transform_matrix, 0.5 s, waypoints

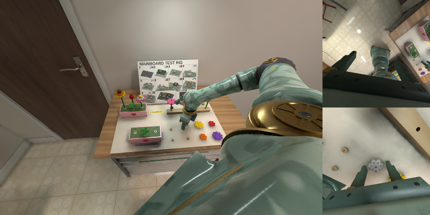R 321 -428 30, -1 0 -100, 26 -97 0, 54. L 454 190 445, 0 0 -100, 0 -100 0, 110. Base. Camera 115 -53 608, 52 -45 -73, -65 -76 0
right matrix: 0.966 0.259 -0.006 0.321 0.259 -0.966 0.003 -0.428 -0.005 -0.004 -1.000 0.030; gripper: 0.054
left matrix: 1.000 0.000 0.000 0.454 0.000 -1.000 0.000 0.190 0.000 0.000 -1.000 0.445; gripper: 0.110
base: 0.000 0.000 0.000

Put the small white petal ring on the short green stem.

right matrix: 0.966 0.259 0.000 0.321 0.259 -0.966 -0.003 -0.428 -0.001 0.003 -1.000 0.033; gripper: 0.036
left matrix: 1.000 0.000 0.000 0.455 0.000 -1.000 0.000 0.190 0.000 0.000 -1.000 0.445
